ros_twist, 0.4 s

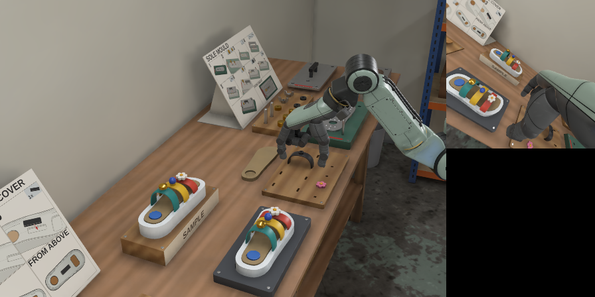R 454 331 219, 0 0 -100, 97 23 0, 54, tips 19 6 149, 19 106 150, 8 52 89, -14 48 80. Base. Camera -125 1301 879, 57 -66 -49, -77 -64 -4

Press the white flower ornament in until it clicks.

finished: true
